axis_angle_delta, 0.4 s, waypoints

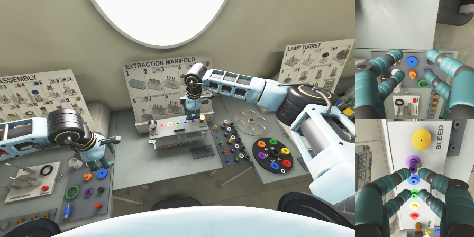R 503 -101 195, -1 1 -100, -100 -9 1, 10, tips 19 -14 131, 19 13 131, -19 13 131, -19 -13 131. L 317 244 220, 0 0 -100, -99 -12 0, 32, tips 19 24 131, 19 -24 131, -19 -24 131, -19 23 131. Base. Head -5 55. Camera 126 -5 718, 57 -5 -82, -9 -100 0

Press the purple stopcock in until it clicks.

right position: 0.1 0.1 -1.2; rotation: -0.80 -0.38 0.46 1.1; gripper: 0.0; thumb: 0.0 0.8 0.0; index: 0.0 -0.8 0.0; middle: 0.0 -0.8 0.0; ring: 0.0 0.8 0.0
left position: 0.0 0.0 0.0; gripper: 3.2; thumb: 0.0 0.0 0.0; index: 0.0 0.0 0.0; middle: 0.0 0.0 0.0; ring: 0.0 0.0 0.0
base: 0.0 0.0 0.0
head: -0.2 -0.1
